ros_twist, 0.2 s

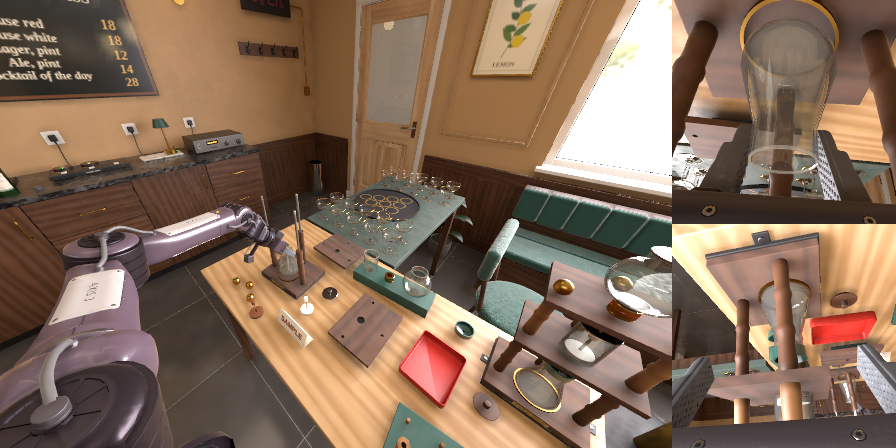R 550 -437 212, 24 67 -70, -94 34 1, 110. L 611 544 140, 56 -10 -82, 17 98 0, 47. Base. Head 30 33. Camera 134 45 697, 72 42 -55, 51 -86 0

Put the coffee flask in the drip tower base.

right_twist: {linear: {x: 0.000, y: 0.000, z: 0.000}, angular: {x: 0.00, y: 0.00, z: 0.00}}
right_gripper: {position: 0.110}
left_twist: {linear: {x: 0.004, y: -0.002, z: -0.038}, angular: {x: 0.00, y: 0.00, z: 0.00}}
left_gripper: {position: 0.037}
cmd_vel: {linear: {x: 0.000, y: 0.000}, angular: {z: 0.00}}
head: {pan: 0.00, tilt: 0.00}
